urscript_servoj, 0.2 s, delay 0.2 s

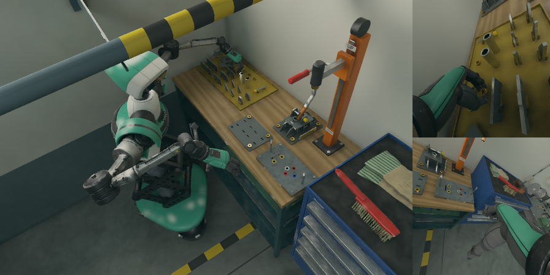R joints 53 113 -21 128 100 -64 30, 420 -355 278, 0 0 -100, 100 0 0, 96, tips 15 -12 123, 21 106 124, 4 106 125, -13 107 122, -28 104 102. L joints 84 81 -86 61 128 -55 -64, 514 580 39, 1 1 -100, -87 49 -1, 14, tips 15 -30 124, 24 -59 125, 6 -59 125, -10 -41 58, -21 -40 52. Torso joints 192. Base. Camera 503 -985 1217, -12 64 -76, 99 1 -15
servoj([0.9212, 1.9743, -0.3713, 2.2311, 1.7428, -1.1155, 0.5278]) # right
rq_move(0) # right
set_thumb([0.015, -0.012, 0.123]) # right
set_index([0.021, 0.106, 0.124]) # right
set_middle([0.004, 0.106, 0.125]) # right
set_ring([-0.013, 0.107, 0.122]) # right
set_little([-0.028, 0.104, 0.102]) # right
servoj([1.4650, 1.4099, -1.5087, 1.0669, 2.2282, -0.9661, -1.1148]) # left
rq_move(218) # left
set_thumb([0.015, -0.030, 0.124]) # left
set_index([0.024, -0.059, 0.125]) # left
set_middle([0.006, -0.059, 0.125]) # left
set_ring([-0.010, -0.041, 0.058]) # left
set_little([-0.021, -0.040, 0.052]) # left
set_torso([0.192])
set_base([0.000, 0.000, 0.0000])

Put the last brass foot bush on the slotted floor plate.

servoj([0.9221, 1.9749, -0.3729, 2.2310, 1.7431, -1.1147, 0.5271]) # right
servoj([1.5735, 1.4734, -1.4218, 1.1811, 2.0739, -1.0890, -0.9423]) # left
rq_move(254) # left
set_thumb([0.016, -0.043, 0.121]) # left
set_index([0.022, -0.053, 0.123]) # left
set_middle([0.006, -0.053, 0.123]) # left
set_ring([-0.010, -0.041, 0.057]) # left
set_little([-0.021, -0.041, 0.051]) # left
set_base([0.000, 0.000, -0.0001])
